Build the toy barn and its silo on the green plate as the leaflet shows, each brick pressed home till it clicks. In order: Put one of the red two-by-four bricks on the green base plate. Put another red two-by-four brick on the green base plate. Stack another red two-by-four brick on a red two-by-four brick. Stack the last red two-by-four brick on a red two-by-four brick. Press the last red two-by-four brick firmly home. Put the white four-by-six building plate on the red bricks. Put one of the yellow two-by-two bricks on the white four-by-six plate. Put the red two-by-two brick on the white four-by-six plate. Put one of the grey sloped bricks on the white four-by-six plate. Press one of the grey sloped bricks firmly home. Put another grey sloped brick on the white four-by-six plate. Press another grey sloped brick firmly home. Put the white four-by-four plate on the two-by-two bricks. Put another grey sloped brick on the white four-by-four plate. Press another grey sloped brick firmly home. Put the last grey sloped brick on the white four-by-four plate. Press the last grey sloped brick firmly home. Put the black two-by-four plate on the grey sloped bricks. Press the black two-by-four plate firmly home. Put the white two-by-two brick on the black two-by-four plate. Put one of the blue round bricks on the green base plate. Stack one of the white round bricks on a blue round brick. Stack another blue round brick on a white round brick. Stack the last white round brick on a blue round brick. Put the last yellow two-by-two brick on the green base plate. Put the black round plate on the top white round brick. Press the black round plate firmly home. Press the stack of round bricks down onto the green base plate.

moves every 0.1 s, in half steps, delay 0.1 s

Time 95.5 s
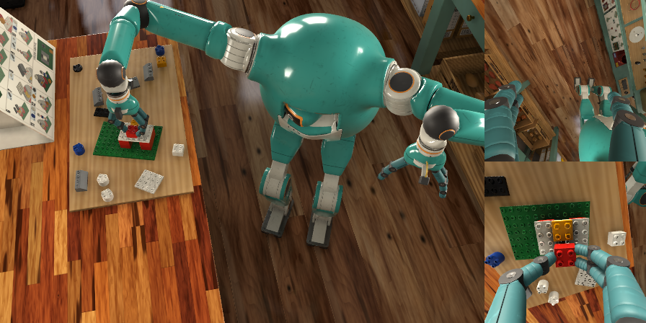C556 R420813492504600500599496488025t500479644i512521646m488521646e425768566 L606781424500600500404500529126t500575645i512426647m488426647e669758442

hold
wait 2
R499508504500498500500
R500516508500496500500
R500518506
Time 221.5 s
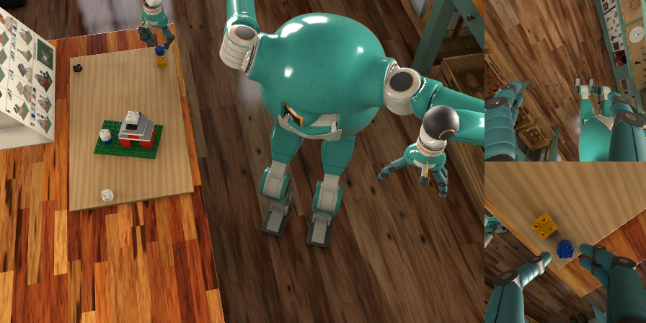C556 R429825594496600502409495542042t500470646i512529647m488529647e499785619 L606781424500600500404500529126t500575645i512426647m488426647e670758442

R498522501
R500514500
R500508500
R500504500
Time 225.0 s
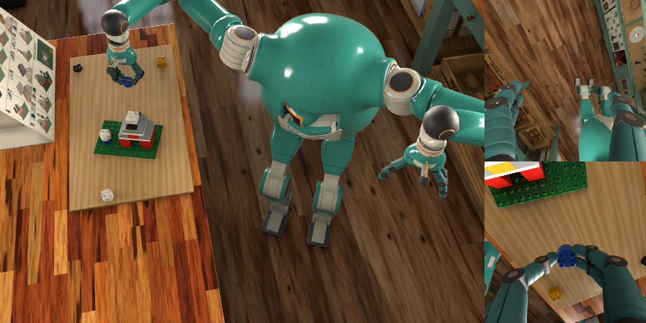C556 R410813538496600501403496525022t500480645i512518646m488521646e449771601 L606781424500600500404500529126t500575645i512426647m488426647e669758442

R459498383499488503500t500521491i500486495m500481494
R462498386499488503500t500520492i500487495m500482494
R467498399498490501500t500522490i500485494m500480493
R472500417498492501500t500525488i500482493m500478491
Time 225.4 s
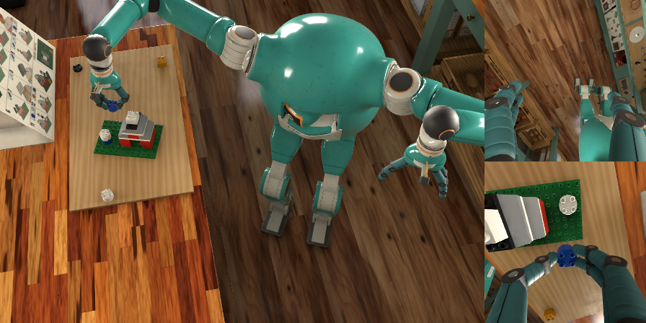C556 R402812513496600501402496517022t500480645i512518646m488521646e432766581 L606781424500600500404500529126t500575645i512426647m488426647e669758442

R479502440499494503500t500526487m500477490
R485504459t500521491i500486495m500481493
R492512480500498500500t500518493i500488496m500483494
R498516494
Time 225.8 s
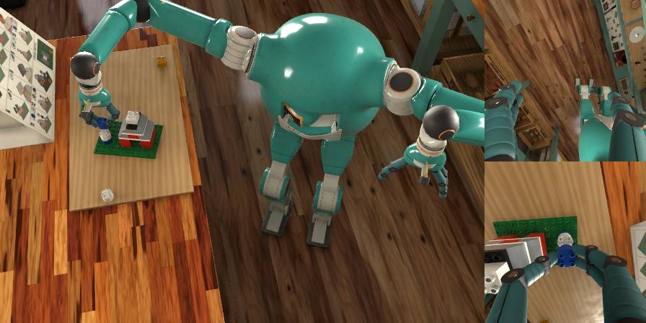C556 R397812498496600501401496513022t500481645i512518646m488521646e426763568 L606781424500600500404500529126t500575645i512426647m488426647e669758442

R500512500
hold
R500502500
hold
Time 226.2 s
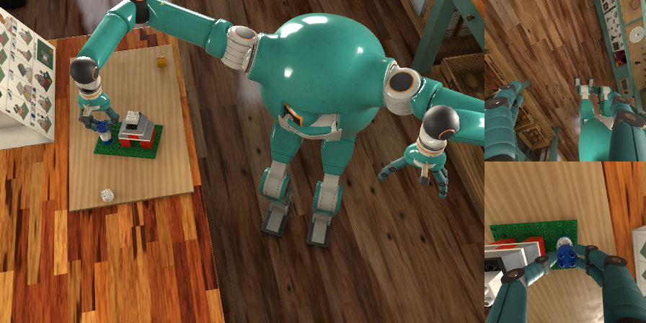C556 R397815498496600501401496512022t500480645i512518646m488521646e426763567 L606781424500600500404500529126t500575645i512426647m488426647e670758442

hold
hold
hold
R501508497504498501500
R502516493507496502500
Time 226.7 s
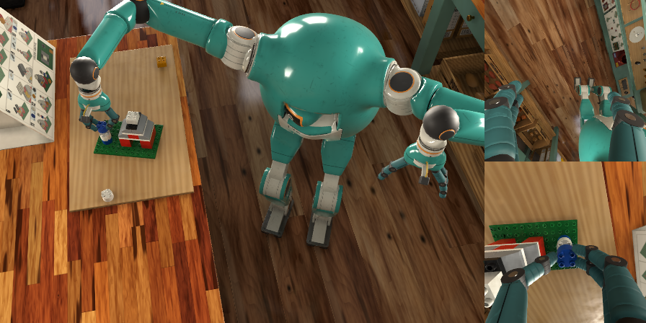C556 R397815498496600501401496512022t500480645i512518646m488521646e426763567 L606781424500600500404500529126t500575645i512426647m488426647e670758442

R502518493
R501514497
R501508502502500499500
R501504502
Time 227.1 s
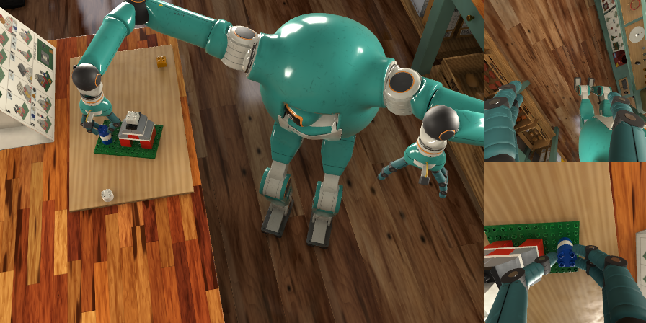C556 R397818497495600504401495510022t500480645i512518646m488521646e425763565 L606781424500600500404500529126t500575645i512426647m488426647e670758442

R500504500
Rt500520491i500487495m500482493
Rt500522490i500485494m500480492
Rt500525488i500483493m500478491
Rt500526487i500482493m500477490
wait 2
R500508500
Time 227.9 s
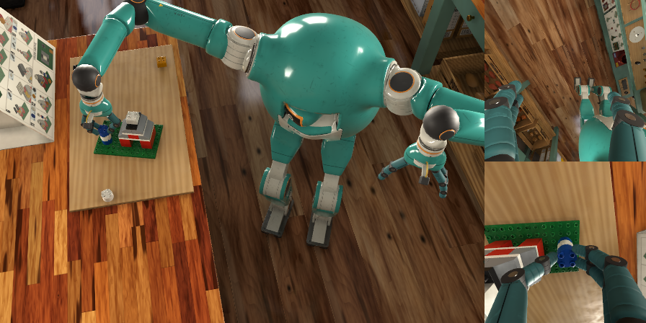C556 R397819497495600504401495510021t500481645i512518646m488521646e425763565 L606781424500600500404500529126t500575645i512426647m488426647e670758442

R500512500
R500514500501498502500
R500518500501498504500
R500516500499500498500
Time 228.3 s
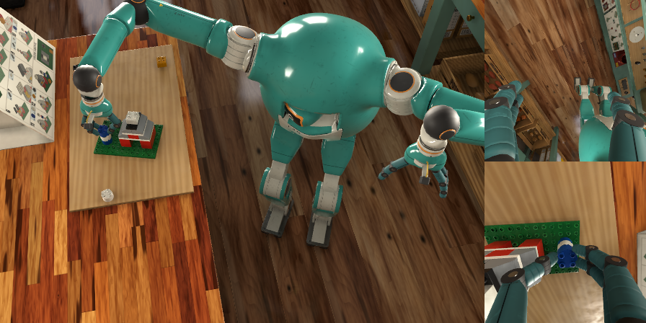C556 R397819497494600504401494509021t500481644i512518646m488521646e425763565 L606781424500600500404500529126t500575645i512426647m488426647e670758442

R498512501498500492500
R497506499t500524489m500476491
R500502500500500500500
R500502500
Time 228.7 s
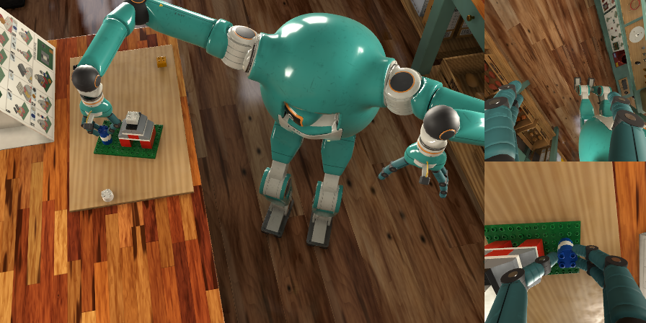C556 R397820497496600503401496509021t500481644i512518645m488521646e425763565 L606781424500600500404500529126t500575645i512426647m488426647e670758442

R500502500501500502500
hold
hold
Rt500513495i500491497m500487496
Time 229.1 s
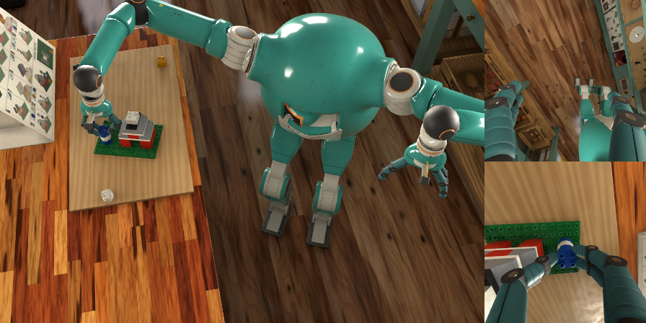C556 R397819497495600504401495509023t500480644i512519646m488522646e425763565 L606781424500600500404500529126t500575645i512426647m488426647e670758442

Rt500499500i500499500m500499500
Rt500499500i500501500m500501500
Rt500498500i500502500m500503500
Rt500498500i500503500m500503500
hold
Ri500502500
Rt500498500i500502500m500499500
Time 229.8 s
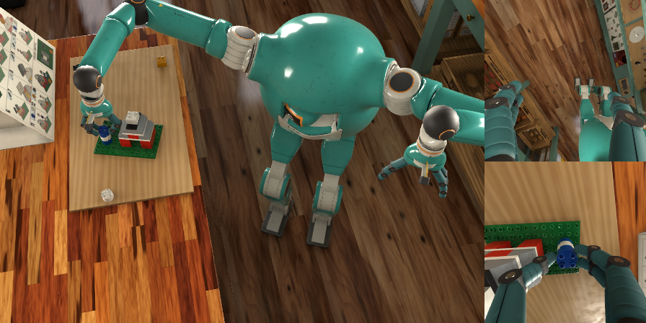C556 R397820497495600504401495509028t500478645i512521646m488525646e425763565 L606781424500600500404500529126t500575645i512426647m488426647e670758442

Rt500497500i500502500m500499500
Ri500502500m500500501
Rt500498501
Ri500501501m500501500
hold
R500492500
R499480498
R499468498
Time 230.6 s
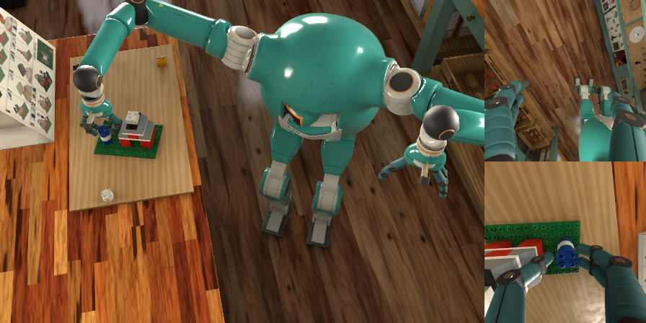C556 R397819497495600504401495509034t500474646i512525647m488525646e425763565 L606781424500600500404500529126t500575645i512426647m488426647e670758442

R501462496502498499500
R504462478500492500500t500496500i500504500m500504500
R507468450500484500500
R509478422497474499500m500503500
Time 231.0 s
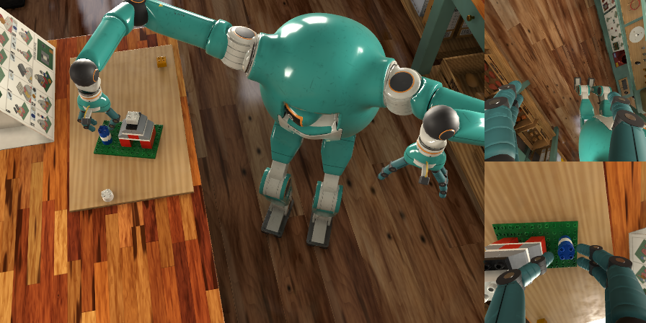C556 R397812495495600504400495507036t500473646i512526647m488526646e425762563 L606781424500600500404500529126t500575645i512426647m488426647e670758442

R512490398497464499500
R514500383497460499500
R514506378498458501500
R515514386496460501500
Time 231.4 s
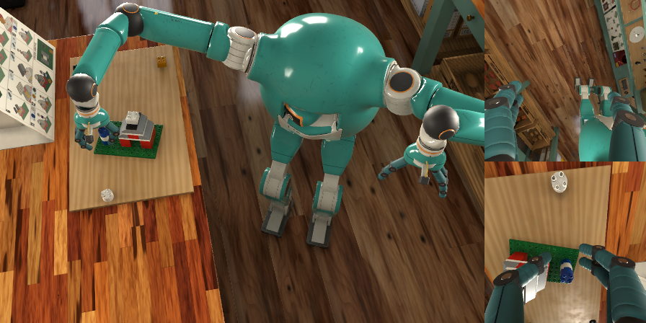C556 R400809474496600502402496483042t500470646i512529647m488529647e422758546 L606781424500600500404500529126t500575645i512426647m488426647e669758442

R513522395496464499500
R510530417497470499500
R507534441498478501500
R504532465498488501500
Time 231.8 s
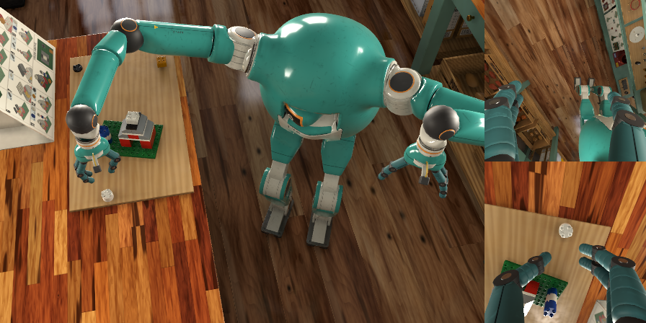C556 R403812454496600499408496460042t500470646i512529647m488529647e424754526 L606781424500600500404500529126t500575645i512426647m488426647e669758442

R500526487
R499518498
R500510500
R500504500
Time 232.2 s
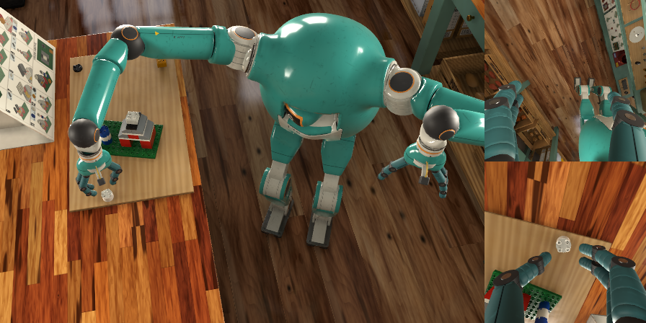C556 R404819448496600498412496453042t500470646i512529647m488529647e425754521 L606781424500600500404500529126t500575645i512426647m488426647e670758442

hold
hold
hold
R502510499
R502522499
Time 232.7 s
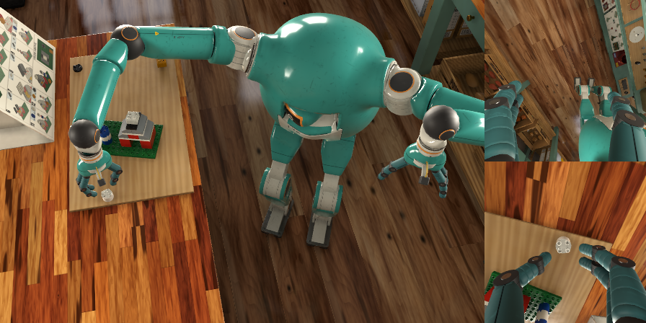C556 R404820448496600498412496453042t500470646i512529647m488529647e425754521 L606781424500600500404500529126t500575645i512426647m488426647e670758442

R503536501
R503542501
R502534499
R502522499
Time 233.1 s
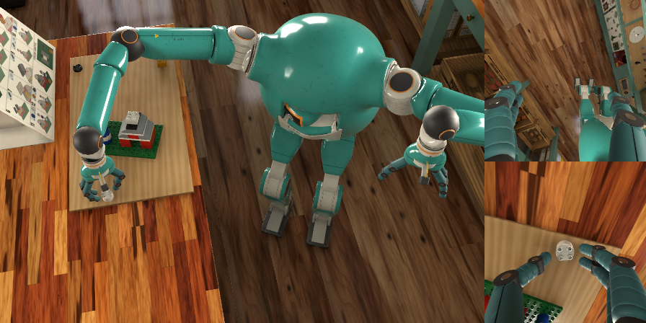C556 R404827448496600498412496453042t500470646i512529647m488529647e425755521 L606781424500600500404500529126t500575645i512426647m488426647e670758442

R500514500
R500508500
R500504500
hold
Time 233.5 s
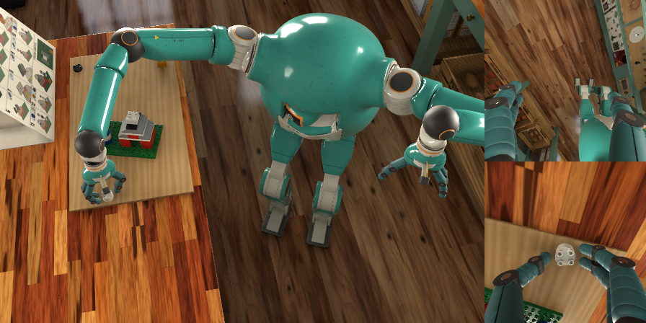C556 R404830448496600498412496453042t500470646i512529647m488529647e425756520 L606781424500600500404500529126t500575645i512426647m488426647e670758442

hold
Rt500509500i500491500m500492500
Rt500512500i500487500m500488500
Rt500511500m500488500
Rt500507498i500494498m500494499
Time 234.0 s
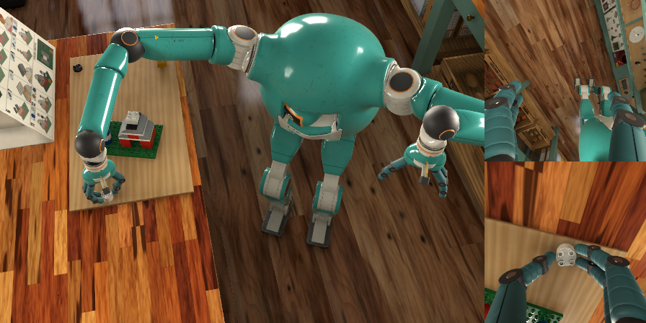C556 R404830448496600498412496453029t500476646i512523647m488523647e425756520 L606781424500600500404500529126t500575645i512426647m488426647e670758442

Rt500517493i500488495m500488496
Rt500526487i500481492m500481492
Rt500527486i500480491m500480491
Rt500527486i500478491m500477490
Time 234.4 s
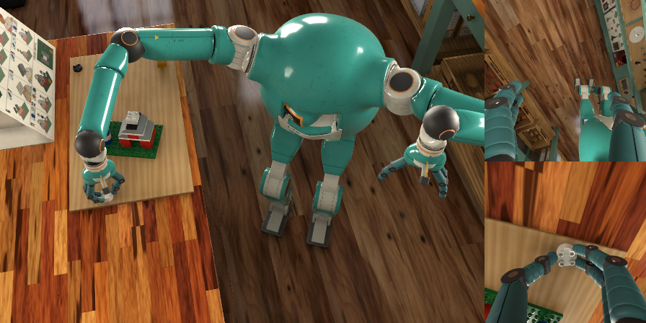C556 R404830448496600498412496453022t500480645i512519646m488520647e425756520 L606781424500600500404500529126t500575645i512426647m488426647e670758442

Rt500527487
Rm500477491
hold
R500498500
R500494500
R500484500
R500472500
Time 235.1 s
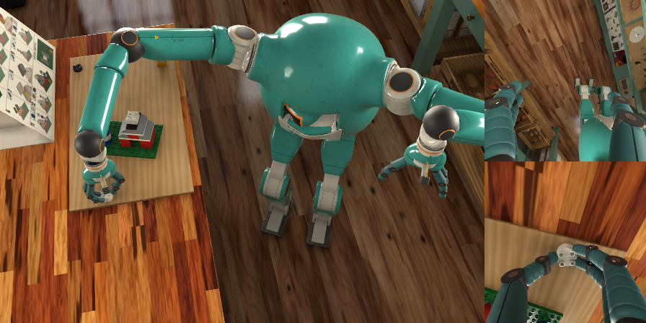C556 R404829448496600498412496453022t500481644i512519646m488520646e425756520 L606781424500600500404500529126t500575645i512426647m488426647e670758442

R501464502
R500458506500496500500
R496452526500486500500
R491450557500468500500
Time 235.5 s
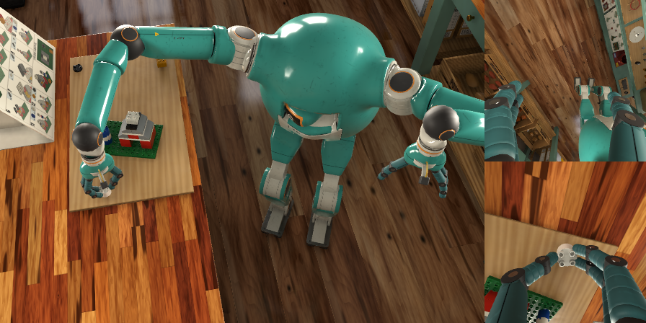C556 R404822448496600498412496452022t500481644i512519646m488520646e425755522 L606781424500600500404500529126t500575645i512426647m488426647e670758442

R487454586500452500500
R483458608500440500500
R482464617501434497500
R483470620501432497500
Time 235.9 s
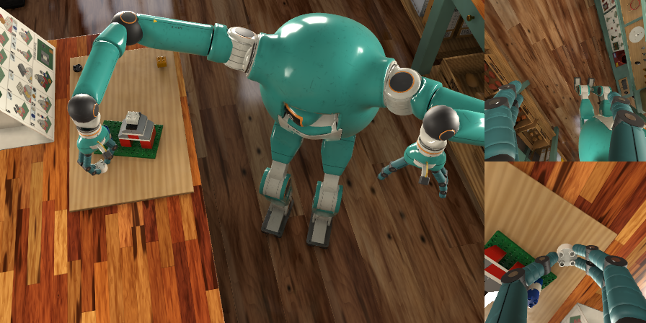C556 R402812465496600496432495427022t500481644i512519646m488520646e422757540 L606781424500600500404500529126t500575645i512426647m488426647e670758442

R485478614502436499500e508536594
R485486601502444499500e515526583
R488494581502456499500
R491504557502468499500
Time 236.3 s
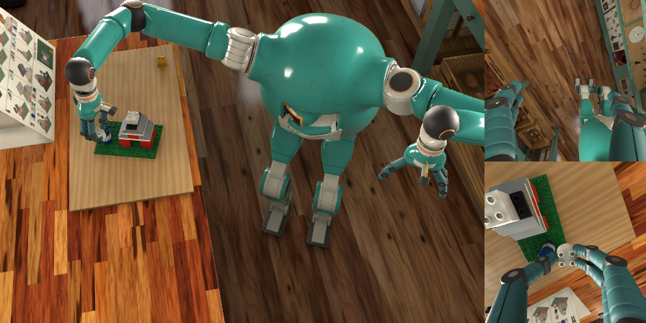C556 R398807489499600495472495404022t500481644i512519646m488520646e424764561 L606781424500600500404500529126t500575645i512426647m488426647e670758442

R496510533502480499500
R498516513
R499516504500498500500
R500510500
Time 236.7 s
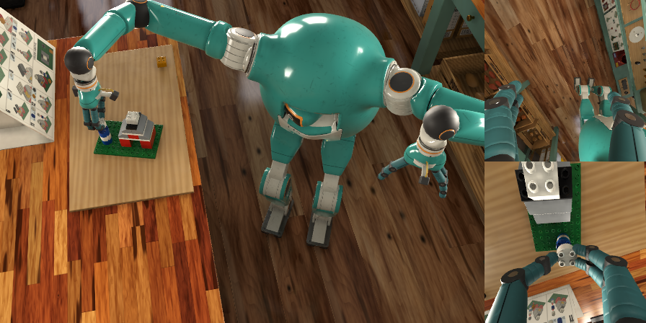C556 R397809497500600496488496401022t500481644i512519646m488520646e425767567 L606781424500600500404500529126t500575645i512426647m488426647e669758442

R500504500
hold
hold
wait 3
R503508501499500504500
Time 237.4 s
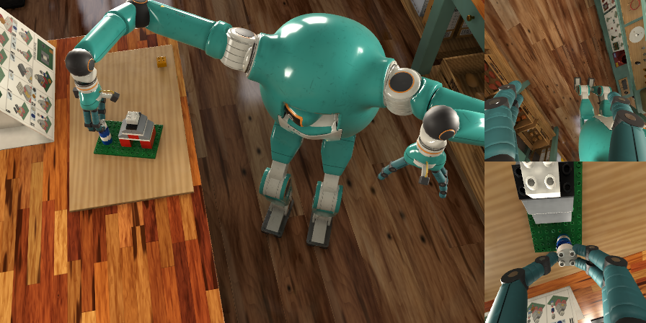C556 R397810497500600496488496401022t500481644i512519646m488520646e425768568 L606781424500600500404500529126t500575645i512426647m488426647e669758442

R504514505497500509500t500526488m500476490
R504516505
R501514502499500503500
R500510500
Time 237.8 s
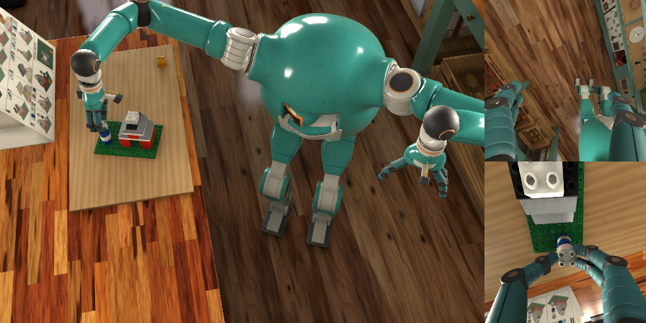C556 R397812498496600494489494401022t500481645i512519646m488520646e426769570 L606781424500600500404500529126t500575645i512426647m488426647e669758442

R500506500
hold
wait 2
R500508500
R500514500
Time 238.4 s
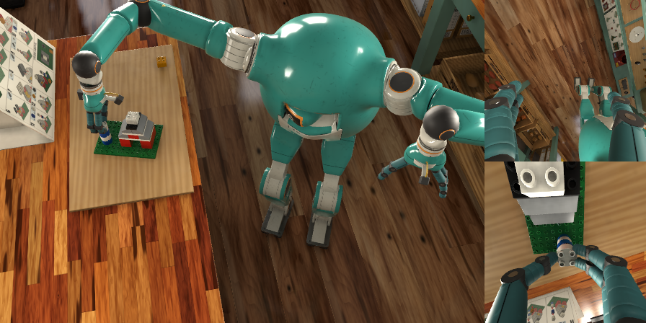C556 R397813498495600494489493401022t500481645i512519646m488520646e426769570 L606781424500600500404500529126t500575645i512426647m488426647e669758442

R500516500498500501500
R501518502496500501500
R500516500502500499500
R499514498510500497500
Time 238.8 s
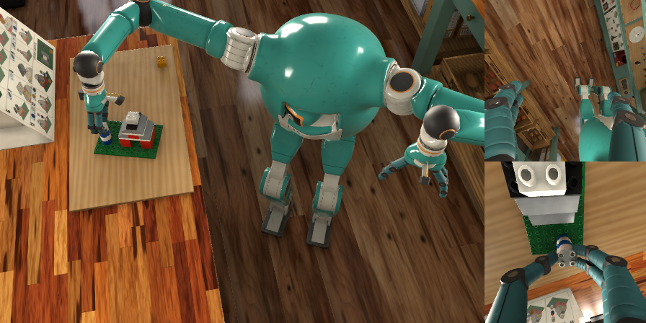C556 R397814498494599492489491401021t500481644i512519646m488520646e427770572 L606781424500600500404500529126t500575645i512426647m488426647e669758442

R500510500506500498500
R501504502497500499500
hold
R500504500
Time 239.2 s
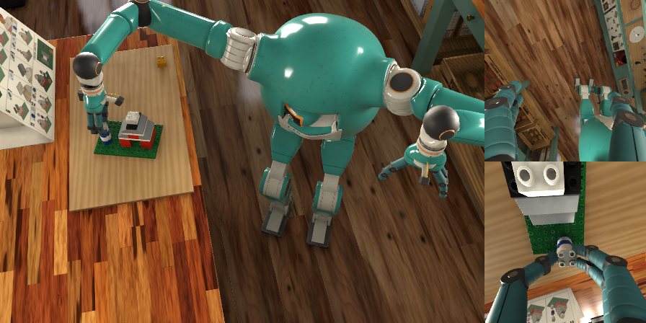C556 R397814498495600494489493401021t500481644i512519646m488520646e426769570 L606782424500600500404500529126t500575645i512426647m488426647e670758442

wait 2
Rt500514495i500489497m500487496
Rt500500499i500499500m500499500
Rt500499500i500501500m500501500
Rt500498500i500502500m500503500
Rt500497500i500503500m500503500
Ri500503500m500503500
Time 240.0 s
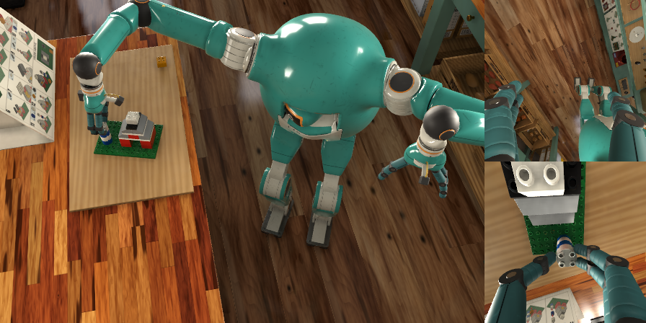C556 R397815498495600494489493401027t500478645i512521647m488523647e426770571 L606781424500600500404500529126t500575645i512426647m488426647e670758442

hold
Rt500498500i500502500m500501500
Ri500502500
Rt500498501
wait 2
R500486500
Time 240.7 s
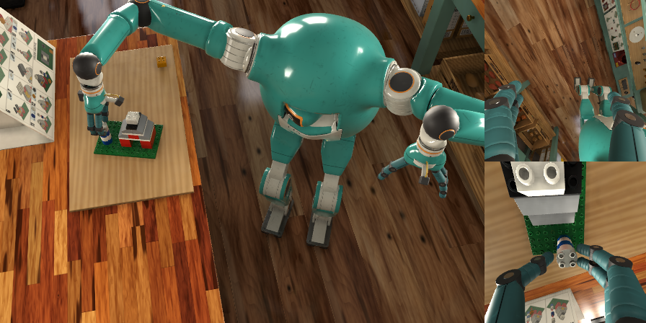C556 R397815498495600494489493401034t500474645i512525647m488525647e426770571 L606781424500600500404500529126t500575645i512426647m488426647e669758442

R500472500
R503464501
R505464511500504500500t500496500i500504500m500504500
R515470533502516499500t500495500i500505500m500505500
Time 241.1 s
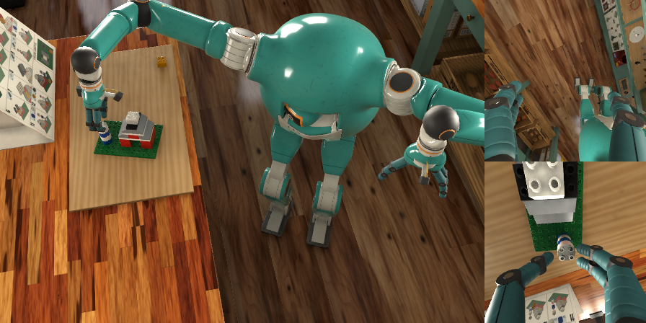C556 R397809498495600494489493401035t500474646i512525647m488525647e426769570 L606781424500600500404500529126t500575645i512426647m488426647e669758442

R525480559502528499500t500496500e523500547
R538488587501538497500e543494579
R545494605499546498500
R547500611499552498500e570504596
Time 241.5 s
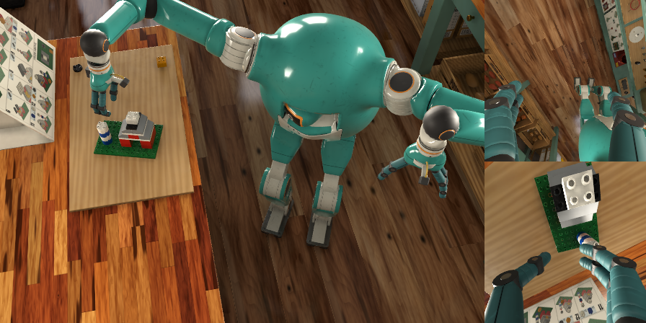C556 R403805513494600496467494406044t500469646i512530647m488530647e431769580 L606781424500600500404500529126t500575645i512426647m488426647e669758442

R550504612501552497500e582496594
R550506612501552496500
R550510612501552496500
R548514613501550496500
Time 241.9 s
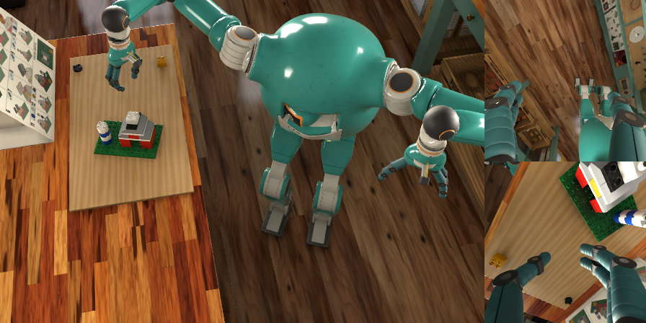C556 R414806537494600497433494426044t500469646i512530647m488530647e448771600 L606781424500600500404500529126t500575645i512426647m488426647e669758442

R548516613499550498500
R548518613499552498500
R547520611499550498500
R544524600499546498500
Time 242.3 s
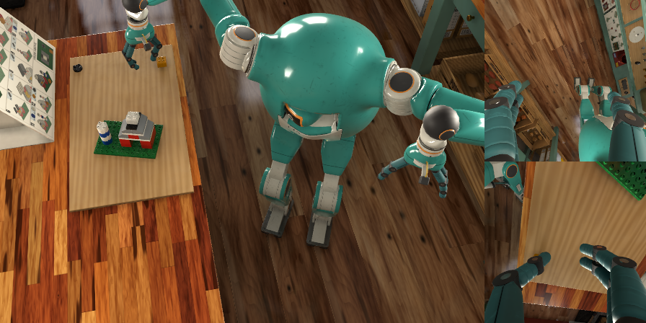C556 R424810562495600498410494456044t500469646i512530647m488530647e471776614 L606781424500600500404500529126t500575645i512426647m488426647e669758442

R540528588499540498500
R529528566501530497500e568524510
R518528545501520497500
R509526522
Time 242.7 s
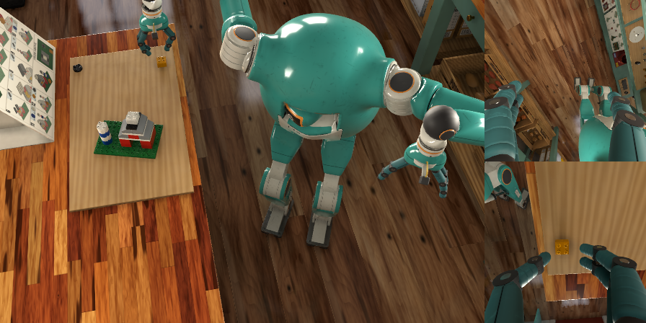C556 R431815579495600499402495481044t500469646i512530647m488530647e491782619 L606781424500600500404500529126t500575645i512426647m488426647e669758442

R502522508500504500500e515500502
R500514500e509484501
R500506500e507482502
Re504488501
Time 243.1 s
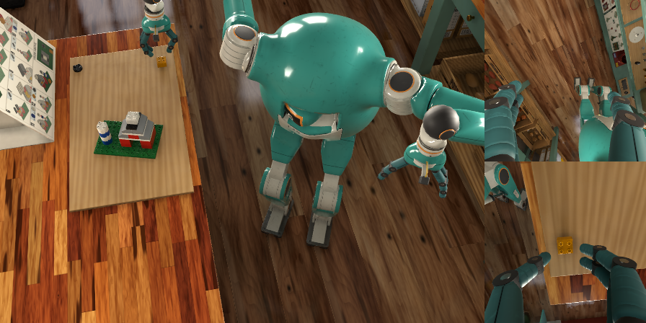C556 R432819581496600499401496485044t500469646i512530647m488530647e496782619 L606781424500600500404500529126t500575645i512426647m488426647e670758442

hold
hold
R500500500
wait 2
R498512501
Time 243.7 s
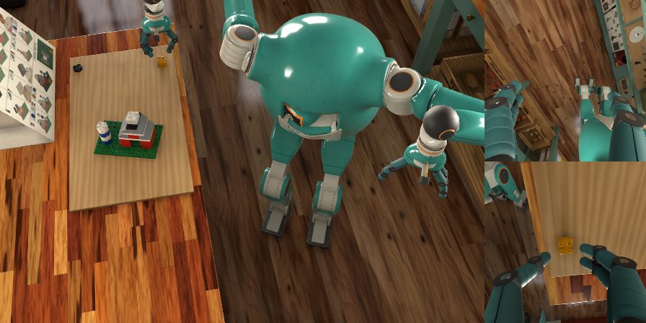C556 R432820581496600499401496484044t500469646i512530647m488530647e496781619 L606781424500600500404500529126t500575645i512426647m488426647e670758442

R498524501
R498536501
R498540501
R500534500
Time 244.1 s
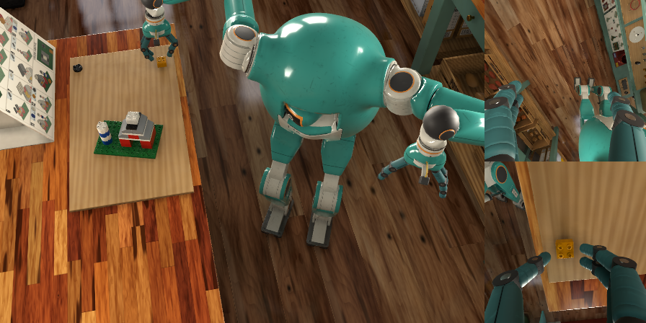C556 R432824581496600499401496484044t500469646i512530647m488530647e496784619 L606781424500600500404500529126t500575645i512426647m488426647e670758442

R500524500
R500514500
R500508500
hold
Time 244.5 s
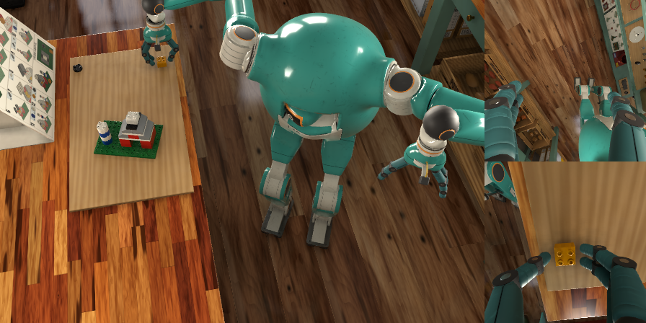C556 R432830581496600499401496484044t500469646i512530647m488530647e497787619 L606781424500600500404500529126t500575645i512426647m488426647e670758442

hold
R500500500t500504500i500496500m500496500
Rt500511500i500489500m500489500
Rt500507498i500494499m500494499
Rt500502500i500498500m500498500
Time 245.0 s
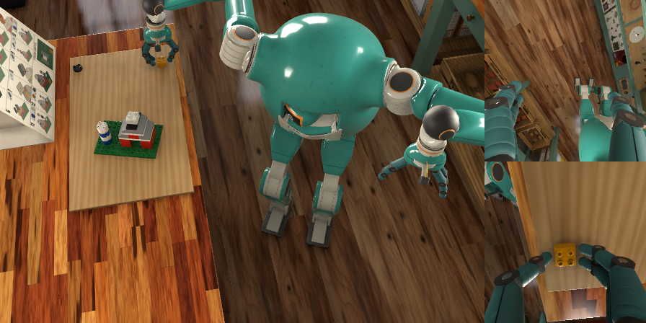C556 R432830581496600499401496484036t500473646i512526647m488526647e497787619 L606781424500600500404500529126t500575645i512426647m488426647e670758442

Rt500502500i500498500m500498500
Rt500513496i500490497m500489497
Rt500524491i500481494m500481494
Rt500528487i500478492m500478492
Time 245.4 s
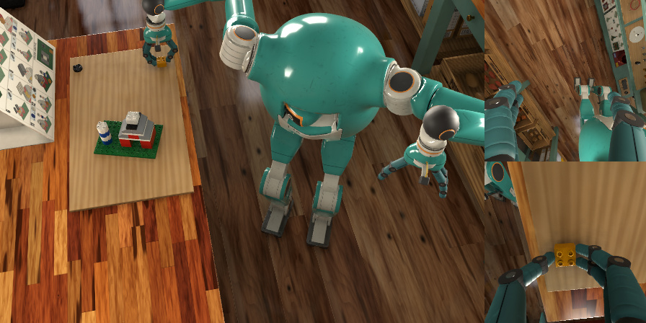C556 R432830581496600499401496484028t500477645i512522646m488522647e497787619 L606781424500600500404500529126t500575645i512426647m488426647e670758442

hold
Ri500478492m500478492
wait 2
R500496500
R500488500
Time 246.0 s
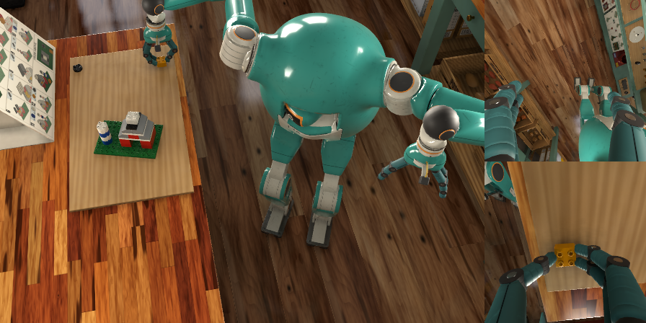C556 R432830581496600499401496484025t500479645i512521646m488521646e497787619 L606781424500600500404500529126t500575645i512426647m488426647e670758442

R500478500
R499468498
R499460496
R495458489500502500500
